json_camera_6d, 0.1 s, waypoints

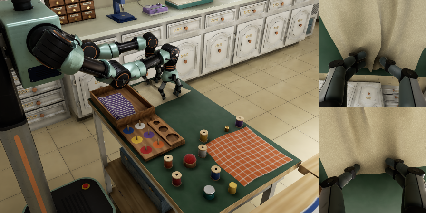R 53 -61 1538, 2 83 56, 85 -31 43, 55, tips 0 -37 145, 12 35 146, -12 35 146. L -43 -144 1665, 3 83 56, -84 32 -43, 29, tips 0 24 146, 12 -22 147, -12 -23 147. Base. Camera 827, -2 -83 -56
{"right": {"position": [0.053, -0.061, 1.538], "rotation": [-0.533, -0.461, 0.709, 0.846, -0.313, 0.432], "gripper": 0.055, "thumb": [0.000, -0.037, 0.145], "index": [0.012, 0.035, 0.146], "middle": [-0.012, 0.035, 0.146]}, "left": {"position": [-0.043, -0.144, 1.665], "rotation": [0.535, 0.464, -0.706, -0.845, 0.319, -0.430], "gripper": 0.029, "thumb": [0.000, 0.024, 0.146], "index": [0.012, -0.022, 0.147], "middle": [-0.012, -0.023, 0.147]}, "base": [0.000, 0.000, 0.000]}

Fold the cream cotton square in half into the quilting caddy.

{"right": {"position": [0.053, -0.057, 1.540], "rotation": [-0.533, -0.462, 0.709, 0.846, -0.317, 0.429], "gripper": 0.054, "thumb": [0.000, -0.036, 0.145], "index": [0.012, 0.035, 0.147], "middle": [-0.012, 0.036, 0.146]}, "left": {"position": [-0.044, -0.139, 1.668], "rotation": [0.535, 0.456, -0.711, -0.844, 0.314, -0.434], "gripper": 0.029, "thumb": [0.000, 0.025, 0.145], "index": [0.012, -0.023, 0.147], "middle": [-0.012, -0.024, 0.147]}, "base": [0.001, 0.000, 0.000]}
